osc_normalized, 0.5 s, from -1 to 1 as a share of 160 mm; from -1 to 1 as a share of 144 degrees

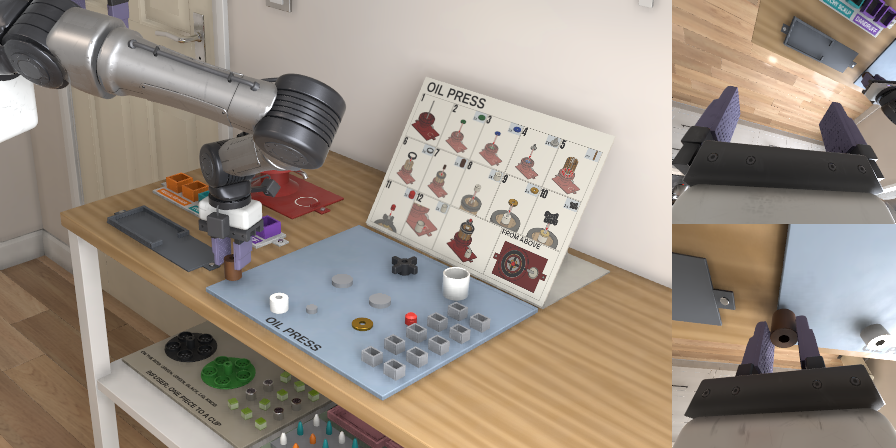R 260 -372 52, 0 0 -100, 0 -100 0, 28. L 378 -30 387, 0 0 -100, -12 -99 0, 94. Base. Camera -989 -1202 837, 80 41 -44, 46 -89 1

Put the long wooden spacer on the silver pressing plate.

[0.336, 0.123, 0.443, 0.000, 0.000, 0.000, 0.98, 0.000, 0.000, 0.000, 0.000, 0.000, 0.000, -1.00, 0.000, 0.000, 0.000]
